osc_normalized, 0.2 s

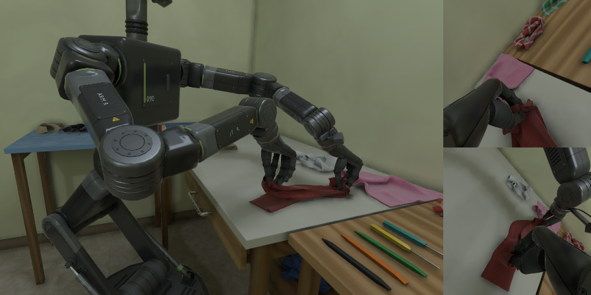R 454 5 873, 0 0 -100, 46 89 0, 0, tips 14 39 125, 22 51 126, 2 49 126, -13 47 121, -28 49 109. L 659 159 830, 0 0 -100, -93 -37 0, 2, tips 15 -33 125, 22 -50 126, 6 -50 126, -13 -47 122, -28 -88 110. Base. Camera 553 -667 1139, -34 90 -26, 93 36 4

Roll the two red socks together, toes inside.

[-0.028, -0.073, -0.092, -0.002, 0.000, -0.008, 1.00, 0.000, 0.000, 0.000, 0.000, 0.000, 0.000, 0.000, 0.000, 0.000, 0.000, 0.000, 0.000, 0.000, 0.000, 0.000, 0.000, 0.000, 0.000, 0.000, 0.000, 0.000, 1.00, 0.000, 0.000, 0.000, 0.000, 0.000, 0.000, 0.000, 0.000, 0.000, 0.000, 0.000, 0.000, 0.000, 0.000, 0.000, 0.000, 0.000, 0.000]
